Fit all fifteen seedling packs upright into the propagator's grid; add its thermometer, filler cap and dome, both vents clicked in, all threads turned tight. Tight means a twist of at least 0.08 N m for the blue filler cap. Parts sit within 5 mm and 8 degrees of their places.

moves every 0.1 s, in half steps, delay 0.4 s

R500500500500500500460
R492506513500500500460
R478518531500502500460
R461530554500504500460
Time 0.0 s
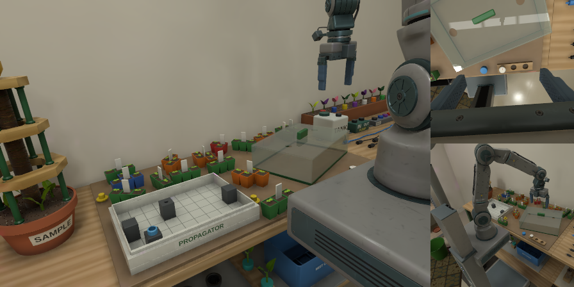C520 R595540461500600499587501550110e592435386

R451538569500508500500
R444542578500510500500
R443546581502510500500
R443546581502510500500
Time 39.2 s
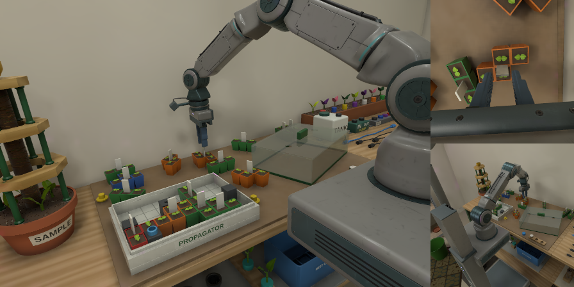C520 R487587477500600500463500593026e546483428

hold
R500500500500500500497
hold
hold
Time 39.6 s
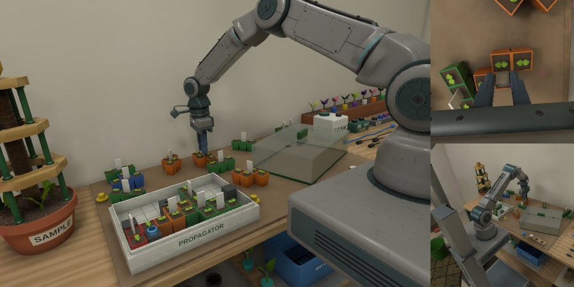C520 R487592477500600500463500593020e544486430

hold
R499470496
R496440488
R485416466
R475418437500498502497
R463436410
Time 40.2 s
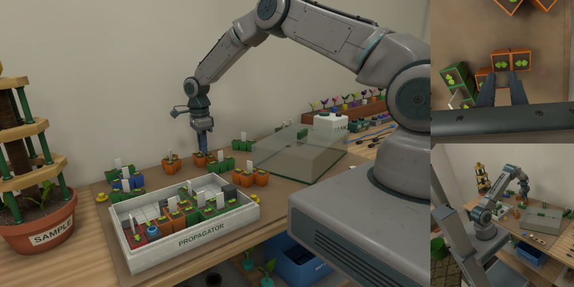C520 R487592477500600500463500593019e544486430

R459458397500496500500
R457480391
R456490389500494500500
R456496389498494500500
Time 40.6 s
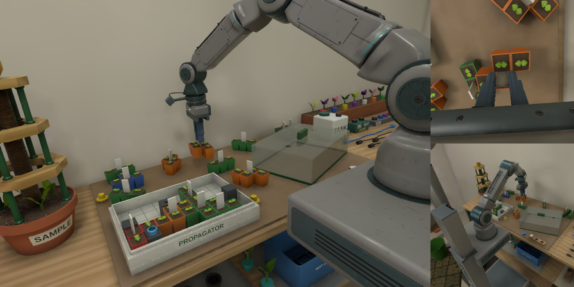C520 R484578471500600500463500593018e546476424

R456498387498494500500
R456502387500494500500
R454500387500494500500
R454498387500494500500
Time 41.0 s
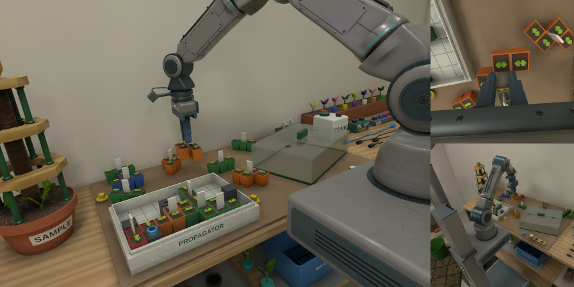C520 R475572449500600501460499592018e542468413

R456500389498494500500
R456500387498494500500
R456502387500494500500
R454504389500496500500
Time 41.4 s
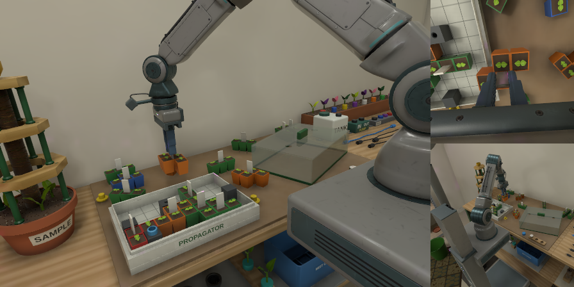C520 R468572429500600501457499590017e536464404

R457510395500496500500
R466516414
R475520439
R488514469
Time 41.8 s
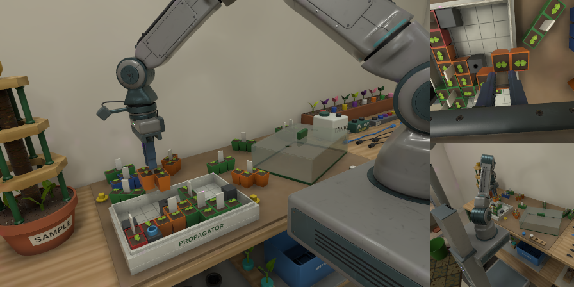C520 R458572406500600500453500588017e530464394

hold
hold
hold
hold
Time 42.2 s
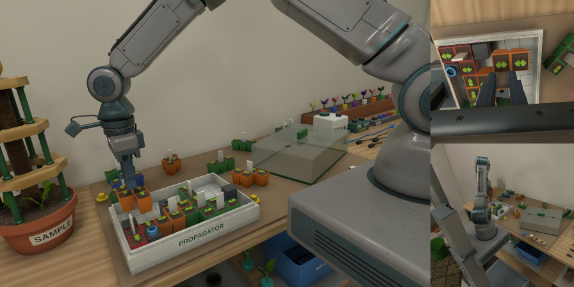C520 R450575385500600500451500587017e523467385

hold
R502510498500498500500
R501524496
R499542496500498500500
R500550500
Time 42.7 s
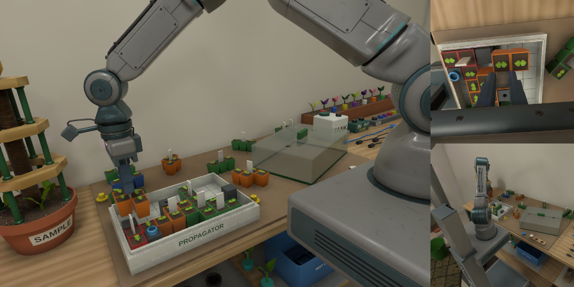C520 R449576384500600500451500587017e522468385

R500544500
R500532500
R500516500
hold
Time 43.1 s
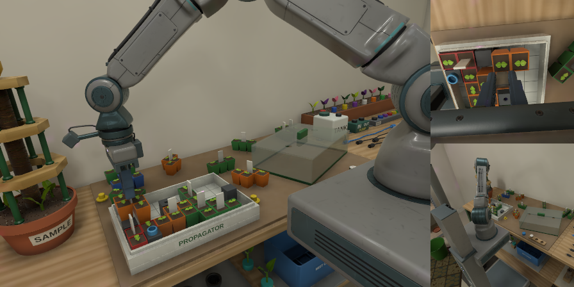C520 R449581383500600500450500587017e521470385

hold
R502500500500500500513
hold
R500500500
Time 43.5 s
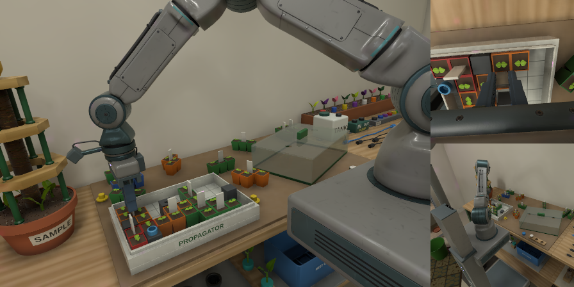C520 R449588383500600500450500587018e518474385

hold
R500496500
R502472500
R501448506
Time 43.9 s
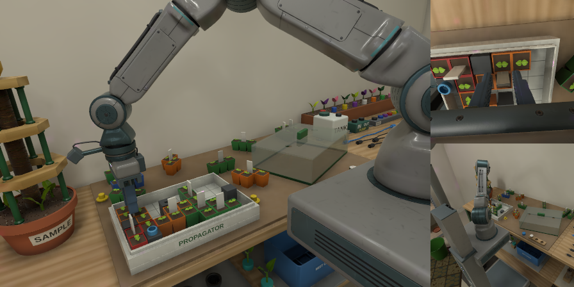C520 R449588383500600500450500587031e518474385

R503442536500506500500
R508454572500514500500
R509472598500522500500
R509486606500526500500
R509496608500530500500
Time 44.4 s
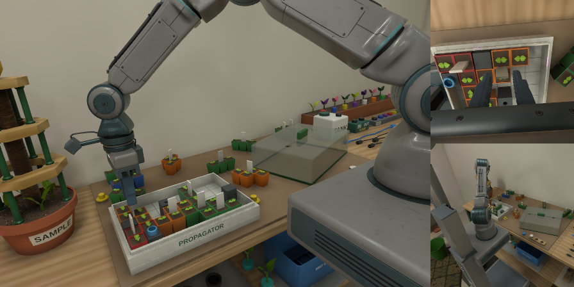C520 R449581384500600500450500587031e520471385

R509500610500534500500
R511500608500536500500
R511502606500538500500
R508502604500538500500
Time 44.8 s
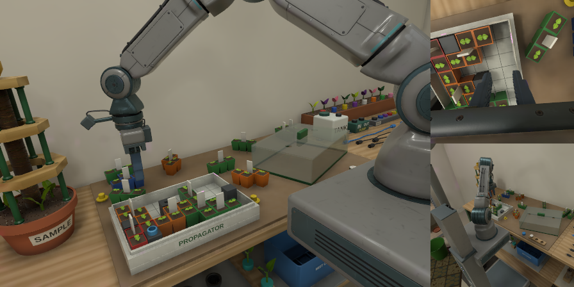C520 R451576403500600500464500593031e524469392

R509502606500536502500
R509502606500536502500
R511502608502536500500
R509504606502536500500
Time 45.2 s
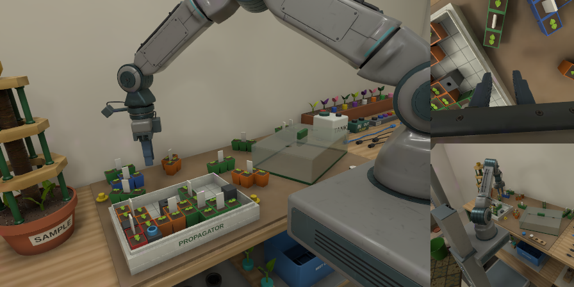C520 R453576425500600500490501599031e526473400

R509504606500532500500
R509508606500528500500
R508512602500524500500
R507518580502518500500
